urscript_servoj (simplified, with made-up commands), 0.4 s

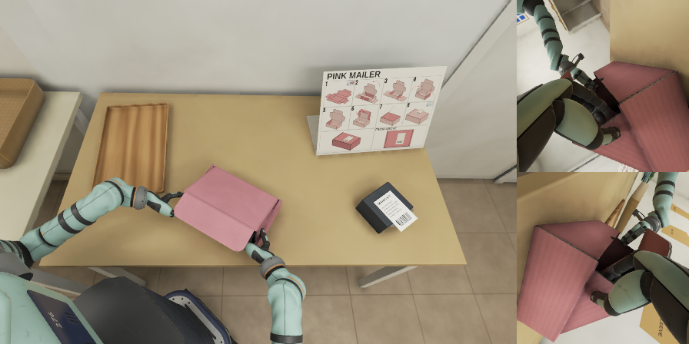R joints 24 31 -31 101 95 -44 -113, 489 -40 100, 81 45 -37, -48 87 0, 0, tips 13 35 102, 17 45 104, 4 45 104. L joints -8 25 -4 124 84 -54 -107, 412 185 103, 92 -14 -38, 15 99 0, 17, tips 13 -24 104, 17 -53 105, 4 -53 105. Torso joints 282. Base. Camera 273 -190 897, 39 31 -87, 67 -74 4
right: servoj([0.4187, 0.5472, -0.5488, 1.7667, 1.6558, -0.7729, -1.9803])
right: rq_move(255)
right: set_thumb([0.013, 0.035, 0.102])
right: set_index([0.017, 0.045, 0.104])
right: set_middle([0.004, 0.045, 0.104])
left: servoj([-0.1453, 0.4402, -0.0709, 2.1646, 1.4655, -0.9493, -1.8638])
left: rq_move(201)
left: set_thumb([0.013, -0.024, 0.104])
left: set_index([0.017, -0.053, 0.105])
left: set_middle([0.004, -0.053, 0.105])
set_torso([0.282])
set_base([0.000, 0.000, 0.0000])

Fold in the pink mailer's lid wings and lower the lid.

right: servoj([0.4219, 0.5462, -0.5504, 1.7569, 1.6604, -0.7767, -1.9836])
right: set_thumb([0.016, 0.053, 0.094])
right: set_index([0.016, 0.025, 0.092])
right: set_middle([0.004, 0.042, 0.102])
left: servoj([-0.1602, 0.7032, 0.0203, 2.0764, 2.0377, -1.1353, -2.0903])
left: rq_move(150)
left: set_thumb([0.013, -0.014, 0.104])
left: set_index([0.018, -0.064, 0.105])
left: set_middle([0.004, -0.064, 0.105])
set_base([0.000, 0.000, 0.0002])
